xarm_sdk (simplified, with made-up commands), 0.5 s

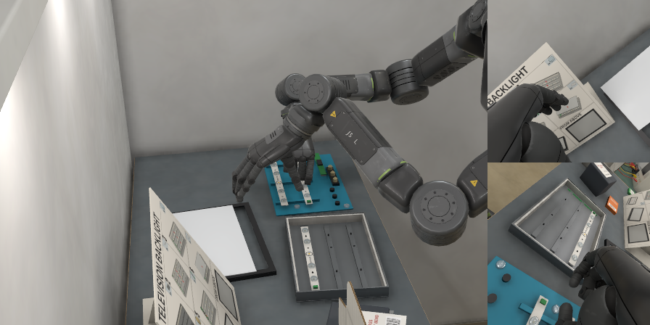R 432 -276 875, 0 -1 -100, 2 100 -1, 11, tips 17 29 107, 17 66 108, 6 43 74, -10 40 66, -21 40 59. L 553 63 1053, 0 0 -100, -100 0 0, 96, tips 15 12 123, 21 -106 124, 4 -106 125, -13 -107 122, -28 -104 102. Base. Camera 685 1439 1827, -5 -89 -46, -99 9 -5
right.set_servo_cartesian([432.1, -275.9, 875.3, -179.2, 0.2, 179.1])
right.set_gripper_position(99)
right.move_thumb(16.9, 28.5, 106.8)
right.move_index(17.3, 66.1, 107.7)
right.move_middle(6.0, 43.5, 74.2)
right.move_ring(-10.0, 39.9, 66.0)
right.move_little(-21.1, 39.6, 59.1)
left.set_servo_cartesian([553.3, 63.3, 1053.2, 179.9, 0.1, -90.0])
left.set_gripper_position(850)
left.move_thumb(15.1, 12.0, 123.1)
left.move_index(21.1, -105.6, 124.2)
left.move_middle(4.0, -106.2, 125.3)
left.move_ring(-12.5, -106.9, 121.5)
left.move_little(-28.1, -104.4, 102.2)
base.move(0.0, 0.0, 0.0)

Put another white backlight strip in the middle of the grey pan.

right.set_servo_cartesian([424.0, -351.7, 834.9, -178.6, 0.1, 180.3])
right.set_gripper_position(98)
right.move_thumb(16.9, 27.7, 106.8)
right.move_index(17.0, 65.6, 107.6)
right.move_middle(6.0, 43.5, 74.3)
right.move_ring(-10.0, 39.8, 65.9)
right.move_little(-21.5, 39.6, 58.4)
left.set_servo_cartesian([553.4, 63.4, 1053.2, 179.9, 0.0, -90.0])
